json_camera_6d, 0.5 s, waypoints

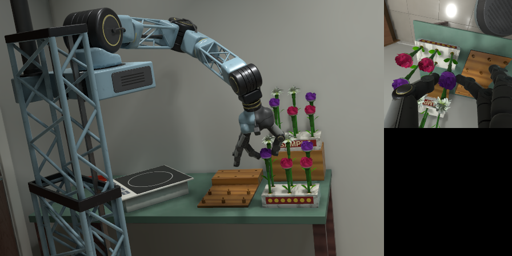R 249 81 1678, 29 84 46, -95 20 24, 35, tips 0 -31 176, 30 100 174, 0 27 178, -30 106 172. Camera 666, -13 -97 -21
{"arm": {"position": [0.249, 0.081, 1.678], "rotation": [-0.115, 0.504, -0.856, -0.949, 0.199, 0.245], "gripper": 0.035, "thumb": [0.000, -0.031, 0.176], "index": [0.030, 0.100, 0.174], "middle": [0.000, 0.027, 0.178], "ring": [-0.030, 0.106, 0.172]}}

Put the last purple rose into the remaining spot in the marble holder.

{"arm": {"position": [0.249, 0.081, 1.678], "rotation": [-0.118, 0.495, -0.861, -0.948, 0.201, 0.246], "gripper": 0.045, "thumb": [0.000, -0.037, 0.176], "index": [0.030, 0.102, 0.173], "middle": [0.000, 0.033, 0.178], "ring": [-0.030, 0.107, 0.170]}}
